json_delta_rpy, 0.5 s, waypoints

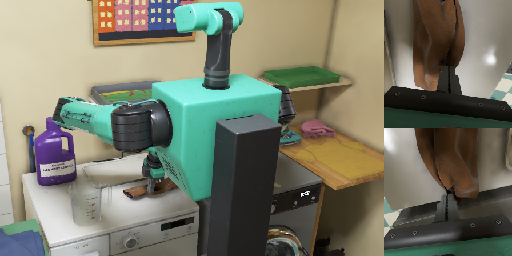R 495 -139 51, 15 1 -99, 99 0 15, 2. L 486 -2 49, 16 5 -99, -99 2 -16, 1. Base. Camera -1005 691 991, 80 -47 -38, -49 -87 5

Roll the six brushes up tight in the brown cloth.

{"right": {"position": {"x": -13.2, "y": 4.7, "z": 18.8}, "rotation": {"roll": 0.0, "pitch": -4.0, "yaw": -0.1}, "grip": 0.04}, "left": {"position": {"x": -9.9, "y": 5.1, "z": 19.5}, "rotation": {"roll": 1.1, "pitch": -4.4, "yaw": 0.0}, "grip": 0.03}}
